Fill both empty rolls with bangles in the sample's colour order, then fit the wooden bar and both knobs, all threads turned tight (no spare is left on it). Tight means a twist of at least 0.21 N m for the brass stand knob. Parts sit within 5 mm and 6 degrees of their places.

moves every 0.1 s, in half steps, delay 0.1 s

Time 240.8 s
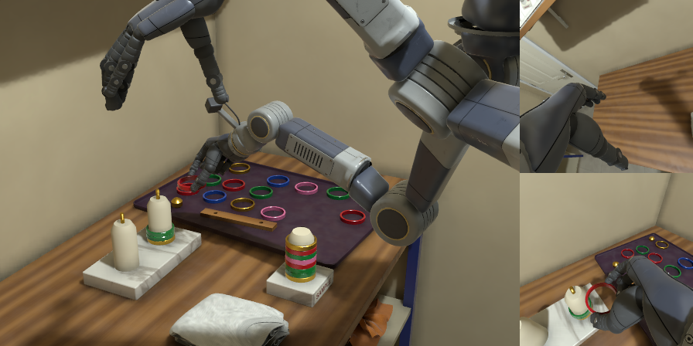C523 R458638564440579488480500598036t516511624i515580626m506544565r490542558l478541553e557627501 L469554433500600500600500501096t515512623i521394624m504394625r487393622l472396602e550556442

R490490499
hold
hold
hold
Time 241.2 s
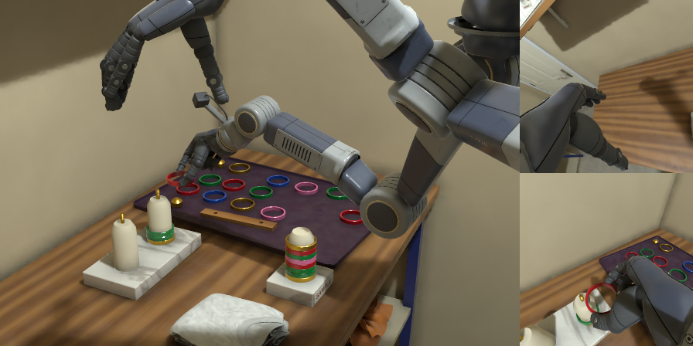C523 R454636564440579488480500598036t516511624i515580626m506544565r490542558l478541553e553625504 L470554433500600500600500501096t515512623i521394624m504394625r487393622l472396602e550556442

hold
R473504491
R446510487
R446524489
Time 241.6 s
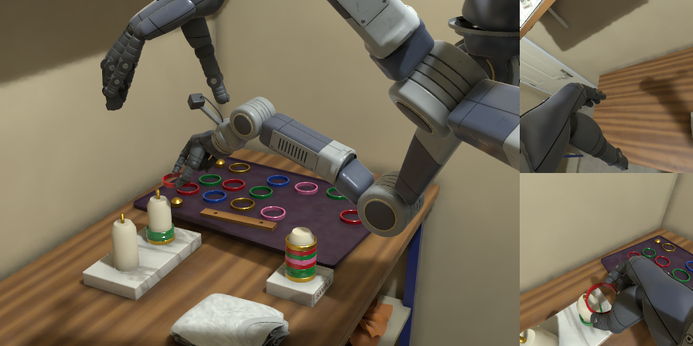C523 R450637563440579488480500598036t516511624i515580626m506544565r490542558l478541553e552624504 L470554433500600500600500501096t515512623i521394624m504394625r487393622l472396602e550556442

R462538491
R481542492
R494542497
R502544498
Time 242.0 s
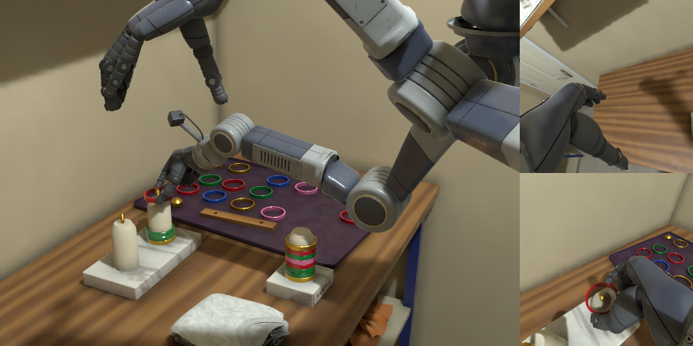C523 R442646562440579488480500598036t516511624i515580626m506544565r490542558l478541553e547622504 L469554433500600500600500501096t515512623i521394624m504394625r487393622l472396602e550556442

R504544498
R502544498
R502544498
R504538498
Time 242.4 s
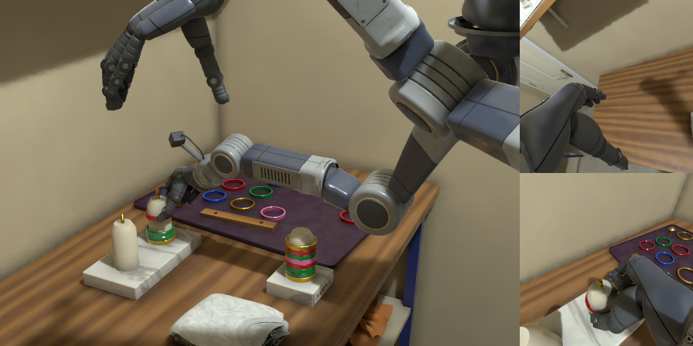C523 R442656562440579488480500598036t516511624i515580626m506544565r490542558l478541553e548623503 L470554433500600500600500501096t515512623i521394624m504394625r487393622l472396602e550556442

R504530499e501498506
R502516498e499498508
hold
hold
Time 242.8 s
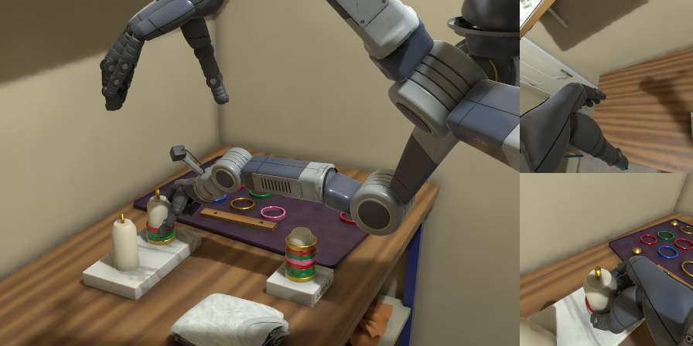C523 R442662562440579488480500598036t516511624i515580626m506544565r490542558l478541553e548623503 L470554433500600500600500501096t515512623i521394624m504394625r487393622l472396602e550556442

hold
Rt501503500i500496500
Rt501500500i500499500
Rt500498500i500502500
Rt499497500i500503500
Rt499496500i500504500
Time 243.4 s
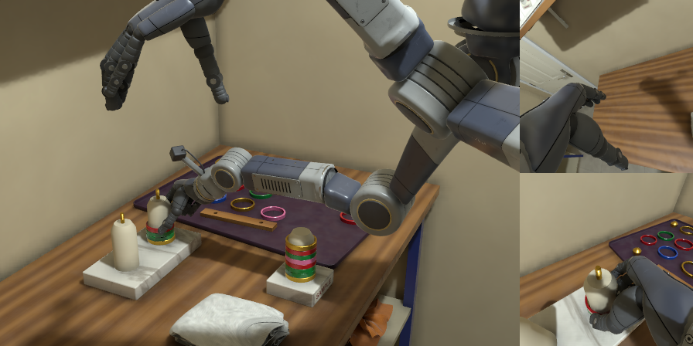C523 R442662562440579488480500598038t516509624i515581626m506544565r490542558l478541553e548623503 L470554433500600500600500501096t515512623i521394624m504394625r487393622l472396602e550556442

Rt499496500i500506500m500500502r500500502l500500502
Rt500498500i500504500m500500505r500500503l501498503
Rm500500506r500501504l501498503
R512492500m500500506r500498505l501499503
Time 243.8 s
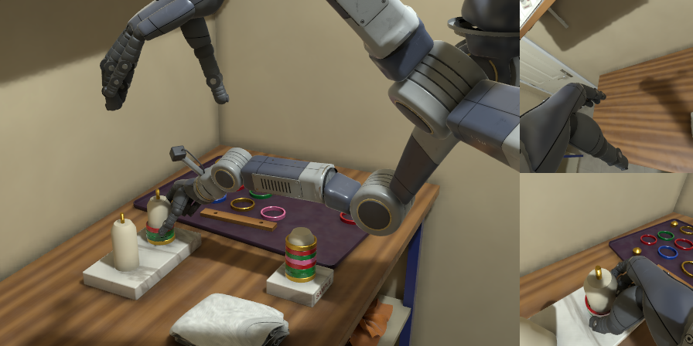C523 R442662562440579488480500598045t515506624i515587626m506544569r490542560l479539555e548623503 L470554433500600500600500501096t515512623i521394624m504394625r487393622l472396602e550556442

R529484504m500500502l500500502
R550480512m500500503r500498503l500500502
R572478523500502500500l500500502
R582482542500504500500r500500501
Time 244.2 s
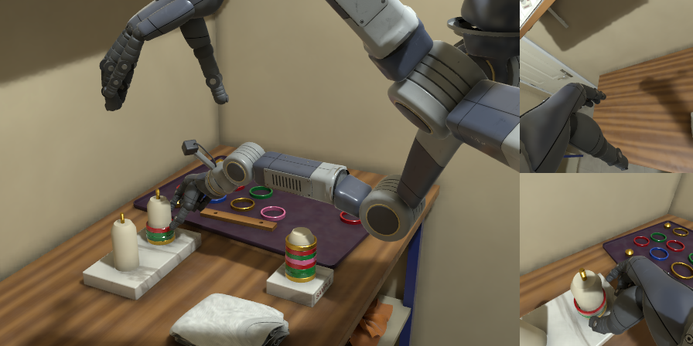C523 R450659564440579488481500598044t516506624i515587626m506543573r490540565l479539558e552625502 L469554433500600500600500501096t515512623i521394624m504394625r487393622l472396602e550556442

R579492562500506500500
R572502575500506500500l500500501
R571504578500506500500
R576504573500508500500
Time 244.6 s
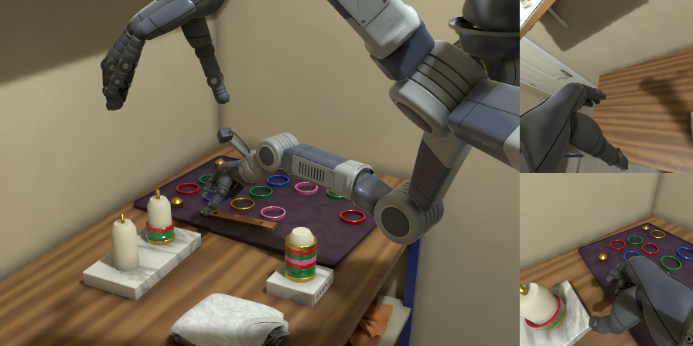C523 R467658579439579491485500599044t516506624i515587626m506544574r490540566l479539559e559627503 L470554433500600500600500501096t515512623i521394624m504394625r487393622l472396602e550556442

R587504563500508500500
R595506550500508500500
R600504541500508500500
R601504533500508500500e533508494
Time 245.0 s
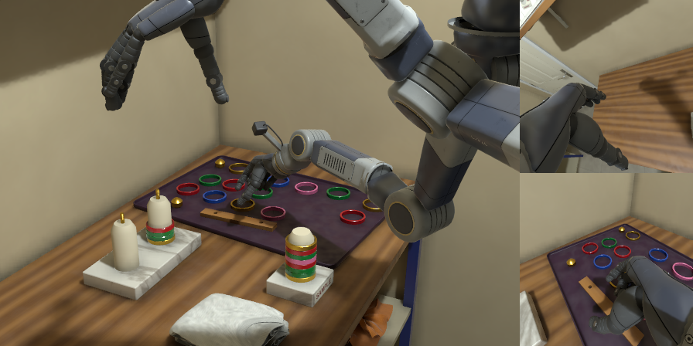C523 R486660592439579494491500600044t516506624i515587626m506544574r490540566l479539560e564628504 L470554433500600500600500501096t515512623i521394624m504394625r487393622l472396602e550556442

R602506527500508500500e535508489
R599506519500506500500
R591504514500506500500
R568502509
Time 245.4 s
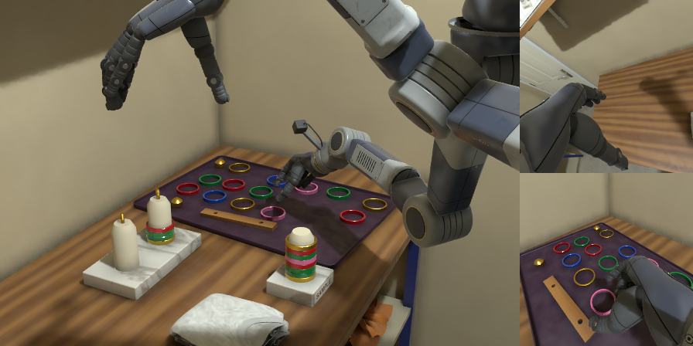C523 R508661598438579498496500600044t516506624i515587626m506544574r490540566l479539560e571630502 L470554433500600500600500501096t515512623i521394624m504394625r487393622l472396602e550556442

R531500502
R508498499
hold
hold
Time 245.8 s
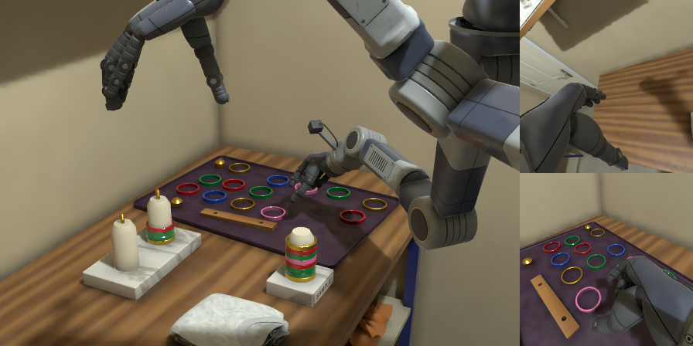C523 R514662599438579498497500600044t516506624i515587626m506544574r490540566l479539560e573630500 L470554433500600500600500501096t515512623i521394624m504394625r487393622l472396602e549556442

R480524505502502500500
R459548511
R457554510
R465546509
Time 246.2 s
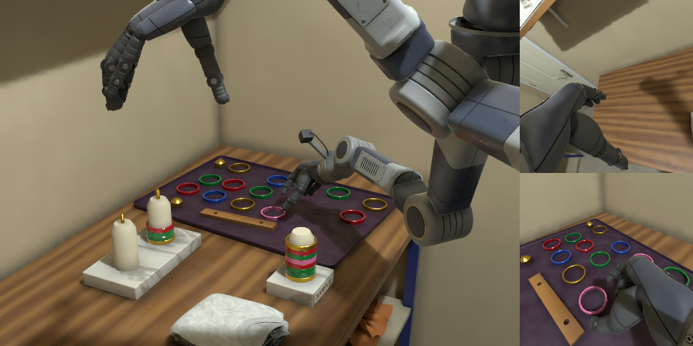C523 R508669601439579499498500600044t516506624i515587626m506544574r490540566l479539560e571630502 L470554433500600500600500501096t515512623i521394624m504394625r487393622l472396602e549556442

R478536503
R490526499
R496512497
hold
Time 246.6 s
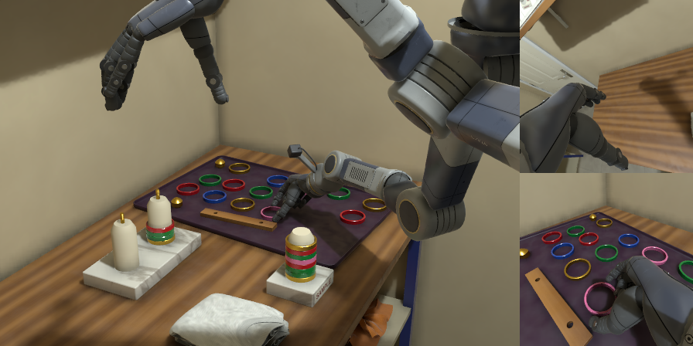C523 R504677602439579499498500600044t516506624i515587626m506544574r490540566l479539560e569628505 L469554433500600500600500501096t515512623i521394624m504394625r487393622l472396602e549556442

R502500498
Rt499505501i500497500
Rt499513501i500489500
Rt499512500
Ri500495500
